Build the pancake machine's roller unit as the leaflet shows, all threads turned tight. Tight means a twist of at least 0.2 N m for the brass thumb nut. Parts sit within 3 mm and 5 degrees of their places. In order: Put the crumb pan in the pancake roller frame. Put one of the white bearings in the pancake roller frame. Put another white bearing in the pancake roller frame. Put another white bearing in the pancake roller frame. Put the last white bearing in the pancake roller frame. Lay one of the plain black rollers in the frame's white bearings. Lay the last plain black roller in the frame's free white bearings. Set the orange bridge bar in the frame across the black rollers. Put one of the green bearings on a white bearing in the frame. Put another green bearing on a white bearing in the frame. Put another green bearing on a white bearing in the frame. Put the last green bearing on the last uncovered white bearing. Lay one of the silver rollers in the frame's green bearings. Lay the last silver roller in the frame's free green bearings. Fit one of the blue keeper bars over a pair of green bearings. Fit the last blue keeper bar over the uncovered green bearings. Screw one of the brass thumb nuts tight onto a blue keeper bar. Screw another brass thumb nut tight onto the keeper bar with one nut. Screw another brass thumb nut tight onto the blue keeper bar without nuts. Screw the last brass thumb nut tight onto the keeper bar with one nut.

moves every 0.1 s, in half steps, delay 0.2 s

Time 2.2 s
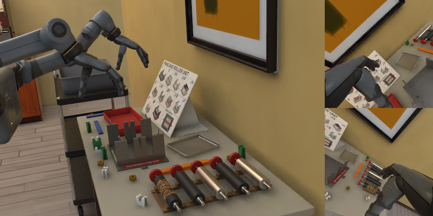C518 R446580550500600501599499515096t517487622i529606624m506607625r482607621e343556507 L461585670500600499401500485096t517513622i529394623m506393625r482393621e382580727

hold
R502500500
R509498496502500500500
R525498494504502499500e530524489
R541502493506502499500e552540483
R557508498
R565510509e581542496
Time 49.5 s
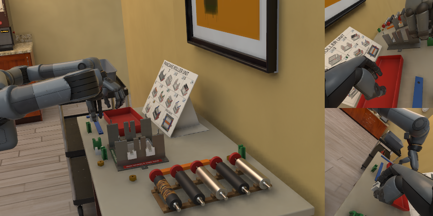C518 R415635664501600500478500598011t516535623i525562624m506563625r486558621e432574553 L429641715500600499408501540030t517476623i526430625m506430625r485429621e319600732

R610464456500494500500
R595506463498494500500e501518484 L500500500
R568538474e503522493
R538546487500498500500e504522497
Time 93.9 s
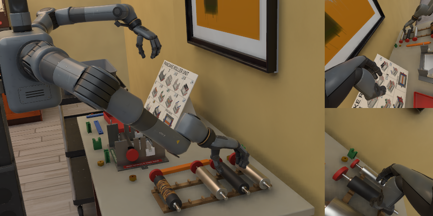C518 R544650553520598507593479529050t517513624i527580625m506580625r484580621e454562491 L477582704500600499408501540029t517476623i526430624m506430625r485430621e367535720

hold
R500508500
R502520502498500500500e505512507
R502532502e508518511
R502536500
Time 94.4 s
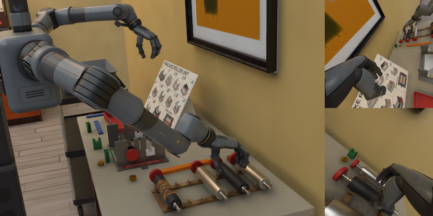C518 R544650553520598507593479529050t517513624i527580625m506580625r484580621e454562491 L477582704500600499408501540029t517476623i526430624m506430625r485430621e367535720

R500532500
R500520500
R500510498
hold
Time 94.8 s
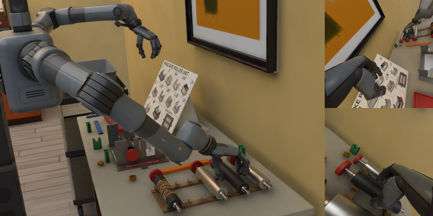C518 R545658553519598506593480529050t517513624i527580625m506580625r484580621e456567494 L477582705500600499408500540029t517476623i526430624m506430625r485430621e367535720

hold
hold
Rt500507500i499494500m500493500r501494500
Rt500512500i499489500m500488500r501489500
Rt500512500i499488500m500487500r501488500
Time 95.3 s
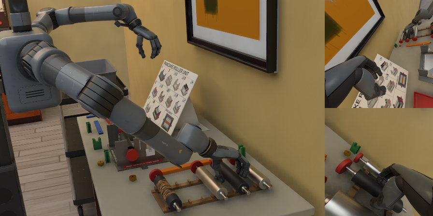C518 R545659553520598506593480529050t517513624i527580625m506580625r484580621e455568494 L477582705500600499408500540029t517476623i526430624m506430625r485430621e367535720

Rt500499500i499487500m500490500r501487500
Rt501511498i500494499m500497498r500498499
R498502500t502526493i499491496m500496496r500496499
Rt504538488i499487494m500494496
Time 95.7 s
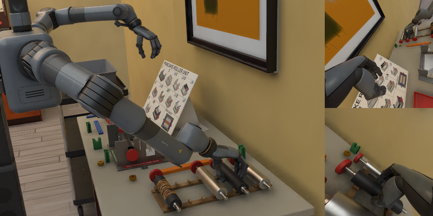C518 R545659553520598506593479529036t516516624i525568626m506569626r486568622e455568494 L477582705500600499408501540029t517476623i526430624m506430625r485430621e367535720

Rt504535489r500496499
R500492500t504534489i499482495m500489497r500495498
R500480502
R501454504500498500500
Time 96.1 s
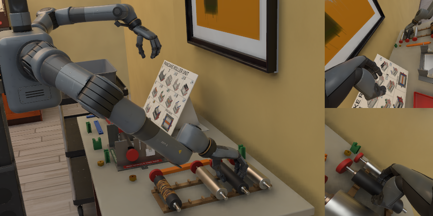C518 R544659553519598506593480529034t516520623i526571624m506571624r485570622e455568494 L477582704500600499408500540029t517476623i526430624m506430625r485430621e367535720

R497426509500496500500m500490497r500496499
R484412527497486507500
R471414556494470513500
R461428578491458518500
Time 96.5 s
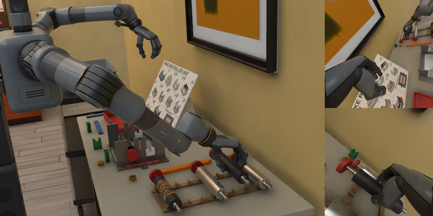C518 R544648555519598506593481532034t517520623i526570625m506570625r485569621e455561492 L477582704500600499408500540029t517476623i526430624m506430625r485430621e367535720

R455446591489450520500e533420539
R450456596487442519500
R448460595486438515500
R443462589488436510500
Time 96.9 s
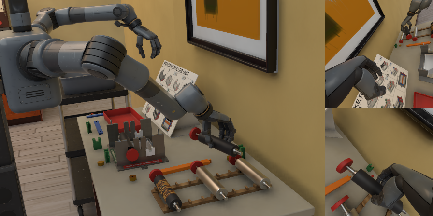C518 R535634572504600503578495562034t517520623i526570625m506570625r485570621e460544496 L477582704500600499408500540029t517476623i526430624m506430625r485430621e367535720

R438462586489432508500
R437466582491430506500
R439470578494430503500
R437474570498428502500
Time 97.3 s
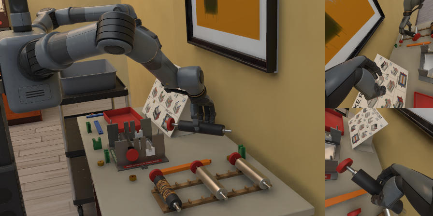C518 R522626591498600494539507592034t517520623i526570625m506570625r485570621e467532509 L477582705500600499408500540029t517476623i526430624m506430625r485430621e367535720

R440476561502428502500
R441478557504428501500
R442480551505430503500e523520539
R443482547507430505500e521520539
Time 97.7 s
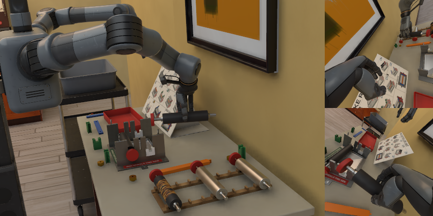C518 R508621605501600493486508599034t517520623i526570625m506570625r485570621e472534515 L477582704500600499408500540029t517476623i526430624m506430625r485430621e367535720

R445486542509430506500e522526543
R446488540510432508500e520530545
R447488536510432508500e519528551
R447488534508432511500e519524564
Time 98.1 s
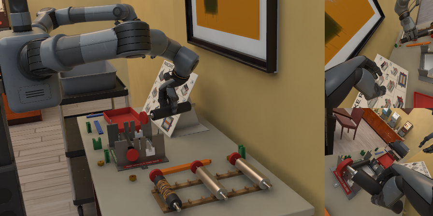C518 R496618615500600499437501578034t517520623i526570625m506570625r485570621e476538524 L477582705500600499408500540029t517476623i526430624m506430625r485430621e367535720

R445488536506430513500
R448490538504432511500
R448492538504432511500
R448500538502432514500e503524597
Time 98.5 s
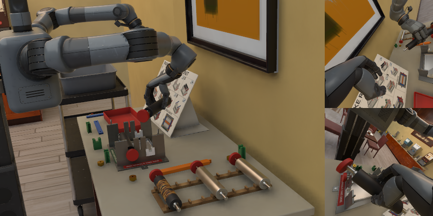C518 R484615623491600503407491535034t517520623i526570625m506570625r485570621e481544537 L477582704500600499408500540029t517476623i526430624m506430625r485430621e367535720

R445518536500432514500e492528605 Le500500500
R457544530498444511500e486538594
R473568519499466506500e485546566
R485570507498484502500t502534489e487540541
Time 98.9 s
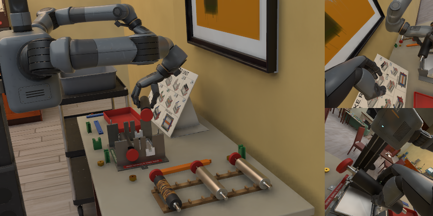C518 R472618631481598497403481484034t517520623i526570625m506570625r485570621e481551558 L477582705500600499408500540029t517476623i526430624m506430625r485430621e367535720

R496550499500494500500
R500526498
hold
hold
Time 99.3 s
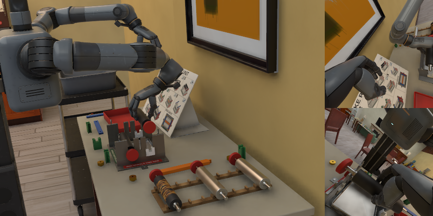C518 R469631633479598494406479473034t516520623i526570625m506570625r485570621e478559568 L477582705500600499408500540029t517476623i526430624m506430625r485430621e366534720

hold
hold
hold
hold
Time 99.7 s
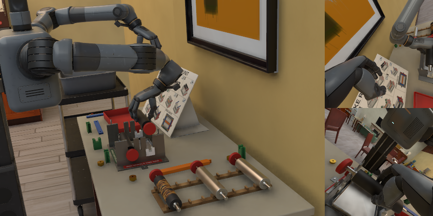C518 R469632633480598494406479473034t516520623i526570625m506570625r485570621e478560568 L477582705500600499408501540029t517476623i526430624m506430625r485430621e367535720

hold
R497512496
R497528494502500500500
R497548494
R499564496e492532512
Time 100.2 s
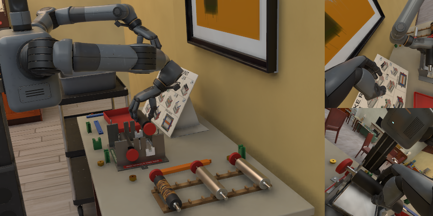C518 R469633633480598494406479473034t516520623i526570625m506570625r485570621e478560568 L477582705500600499408501540029t517476623i526430624m506430625r485430621e367535720

R497564496e490532514
R498550500e488526514
R500536500e490520514
R500528498e494516509
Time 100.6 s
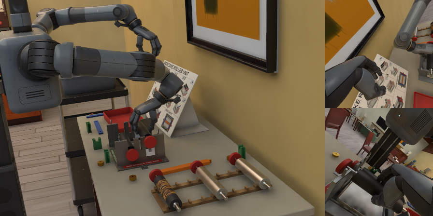C518 R469646632480598495406479473034t516520623i526570625m506570625r485570621e476567569 L477582704500600499408500540029t517476623i526430624m506430625r485430621e367536720

R498520498e495512507
R500514500e495508507
R500508500
hold
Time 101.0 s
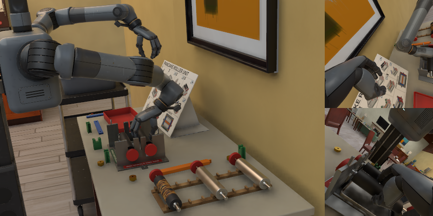C518 R469653632480598495406479473034t516520623i526570625m506570625r485570621e474571572 L477582705500600499408500540029t517476623i526430624m506430625r485430621e366535720

Rt504534489i499483495r500496499
hold
R500500500t503526493i499487497m500492498r500497499
R500498500t501509498i500496499m500497499r500499500
Rt500499500i500501500m500501500r500501500
R500496500t500499500i500501500m500501500
Rt500499500i500502500m500502500r500502500
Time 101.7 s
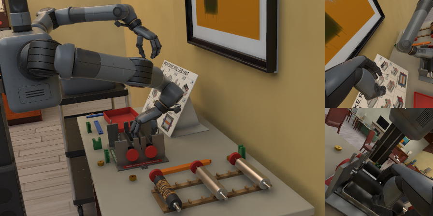C518 R469654632480598495406479473035t516520623i526570625m506571625r485570621e474572572 L477582705500600499408500540029t517476623i526430624m506430625r485430621e367535720

R500494500t500499500i500502500m500502500r500503500
R500490500t500495500i500505500m500505500r499506500
R500482498t500493500i501507500m500507500r499508500
R500470498t501496500
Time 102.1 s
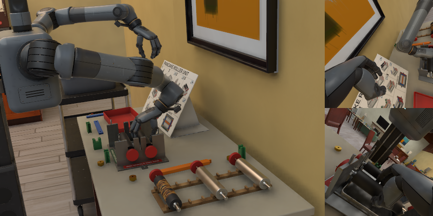C518 R469653632480598495406479473039t516517624i526573625m506573625r485573621e474571572 L477582705500600499408500540029t517476623i526430624m506430625r485430621e367535720

R500446500t501499500
R500422500t500501500e517454479
R505400495500506500500t500501500e521440470
R514394485500514500500t500501500e522438451
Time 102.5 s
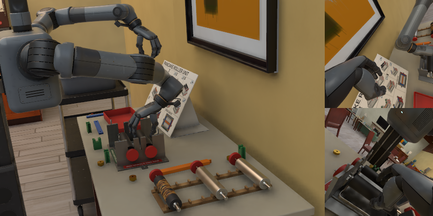C518 R469646632480598495406479473051t517512624i527580625m506580625r484580621e476568569 L477582705500600499408501540029t517476623i526430624m506430625r485430621e367535720

R532416462500536498500e522448417
R548450439501556496500e516460385
R558484429501566496500e504476375
R560508426499568496500e494484383
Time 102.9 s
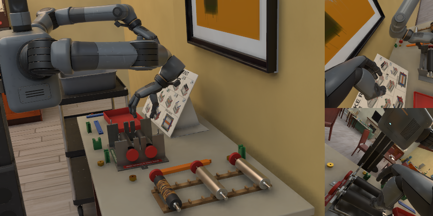C518 R472625628481598498403481486050t517513624i527580625m506580625r484580621e481555557 L477582705500600499408501540029t517476623i526430624m506430625r485430621e366535720

R558516429499568496500e485482393
R557516429497568496500
R557516431497568496500
R558520429497568494500
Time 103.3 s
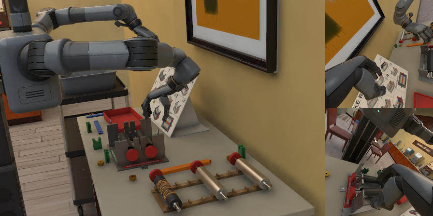C518 R485625613486599507408485536050t517513624i527580625m506580625r484580621e480550531 L477581704500600499408500540029t517476623i526430624m506430625r485430621e367535720

R558526429495568497500e465484429
R555536433495564497500e468484445
R549562445495554497500
R535586457498540498500
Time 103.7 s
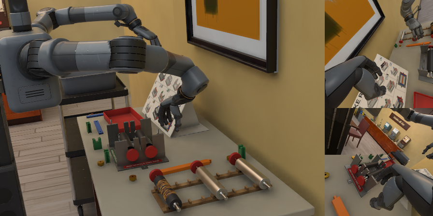C518 R498629597493599510439488578050t517513624i527580625m506580625r484580621e472546512 L477582704500600499408501540029t517476623i526430624m506430625r485430621e367535720

R518594476498522498500
R507586493500508498500e511538518
R500564500e509532517
R498538500e506520511
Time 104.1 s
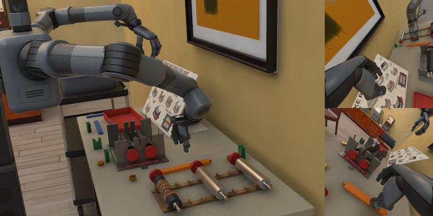C518 R507646588497600509466491594050t517513624i527580625m506580625r484580621e470551508 L477582704500600499408501540029t517476623i526430624m506430625r485430621e367535720

R498516500e503508506
Re500502500
hold
hold
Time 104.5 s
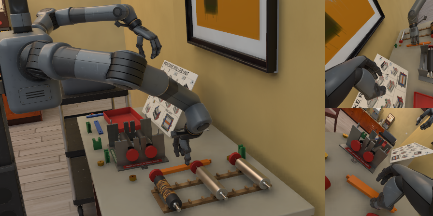C518 R507656588498600509467491594050t517513624i527580625m506580625r484580621e471556511 L477582705500600499408500540029t517476623i526430624m506430625r485430621e366536720

R500500500
hold
hold
R500516500500498502500t500505500i500495500m500494500r500495500
R500532502
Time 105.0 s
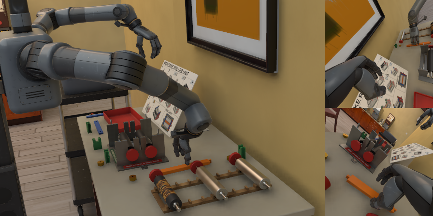C518 R507656588498600509467491594050t517513624i527580625m506580625r484580621e471556511 L477582705500600499408500540029t517476623i526430624m506430625r485430621e366536720

R500538502t500505500i500495500m500494500r500495500
R502532500t500501500i500499500m500499500r500496500
R500518500t500507499i500496499m500497499
Rt500501500i500498500m500499500r500499500
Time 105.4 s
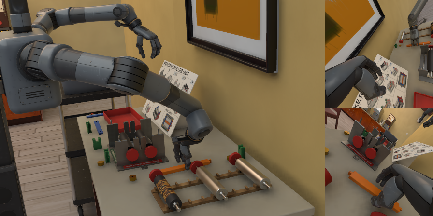C518 R507662588497600509466490593040t517518624i526575625m506574625r485575621e472561513 L477582704500600499408500540029t517476623i526430624m506430625r485430621e367536720

R498500500t500505499i500497499m500498499
Rt500499500i500500501m500501500
Rt500501500i500499500m500497500r500497500
Rt500506500i499493500m500492500r501491500
Rt500511501i499489500m500489500r501489500
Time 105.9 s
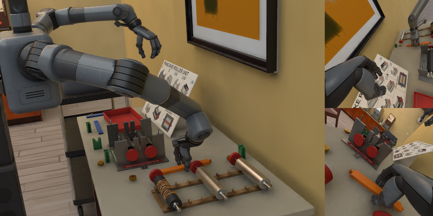C518 R507664588497600509466491593033t517522623i526572624m506572624r485573621e472562513 L477582705500600499408501540029t517476623i526430624m506430625r485430621e367536720

Rt500501500i500499500m500501500r500495500
Rt501505498i500499499m500500499r500497500
Rt501513496i500495498m500498498r500499500
R500498500t502517495i499492497m500495498
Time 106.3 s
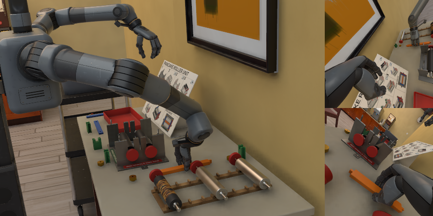C518 R507663588497600509466491593022t517527624i525565625m506565625r486564621e472562513 L477582705500600499408501540029t517476623i526430624m506430625r485430621e367536720

R500486500i499492498r500496499
R500468500t501515496i499490498m500495499
R500436500r500495498e495458483
R500408500t501516496m500495499e492440479
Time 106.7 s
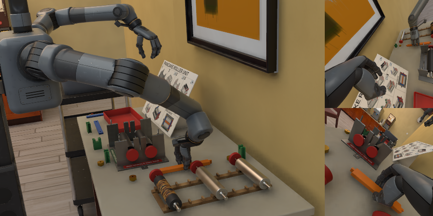C518 R507662588497600509466491593020t517530622i525566624m506566624r486564621e472562513 L477582705500600499408500540029t517476623i526430624m506430625r485430621e367536720

R500386500t501516495i499490497r500497499e485434472
R497376505500496502500e481440473
R479382520500480500500e487452486
R460402538500462500500e501464508
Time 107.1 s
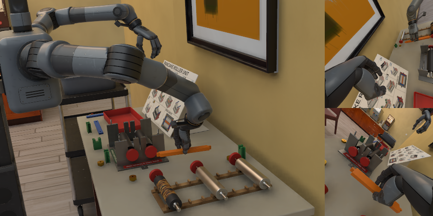C518 R507644588498600509466491594019t517530623i525565625m506565624r486561620e470550508 L477582705500600499408500540029t517476623i526430624m506430625r485430621e367535720

R441442555500444500500e523488537
R429478569498432502500e537508560
R423498572498428502500e542522574
R421504573500426500500e539520584
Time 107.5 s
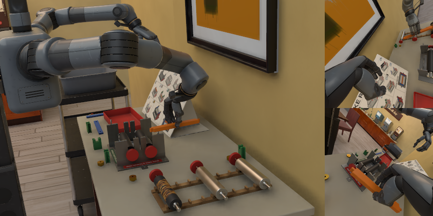C518 R498623595496600508442491581019t517530623i525565624m506565624r486561620e470542509 L477581704500600499408500540029t517476623i526430624m506430625r485430621e367535720

R421506571500426500500e535522593
R421504571502426500500e531520604
R419504571500428500500e521520610
R421508571500430500500m500494498r500500501e514522613
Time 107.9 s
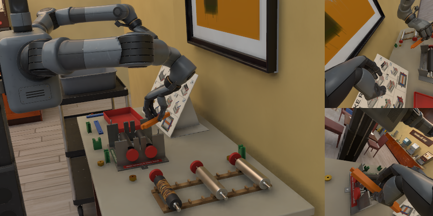C518 R481623611492600504408491537019t517530623i525565624m506565624r486561620e479547528 L477582705500600499408500540029t517476623i526430624m506430625r485430621e367535720

R432520561500440500500e502520605
R446532548500452500500
R466534528502470500500t503516496r500498499
R487532508502488500500
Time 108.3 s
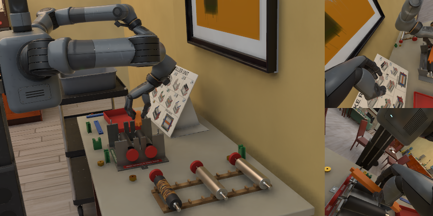C518 R465626626491600499401491486019t516530623i525565624m506565625r486561621e482551552 L477582705500600499408500540029t517476623i526430624m506430625r485430621e366535720

R498518498
hold
Rt502516495r500500501
hold
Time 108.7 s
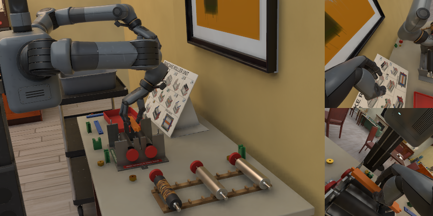C518 R460633630492600498404491472019t517530623i525565624m506565624r486560620e481556560 L477582705500600499408501540029t517476623i526430624m506430625r485430621e366535720

hold
hold
Rr500501500
hold
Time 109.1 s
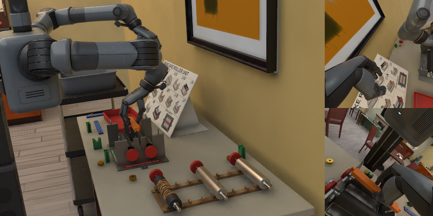C518 R460633630492600499404492472019t517530623i525565624m506565624r486560621e481556559 L477582705500600499408501540029t517476623i526430624m506430625r485430621e367535720

hold
R502506500505498503500
R502512498509496506500
R501516496512496508500
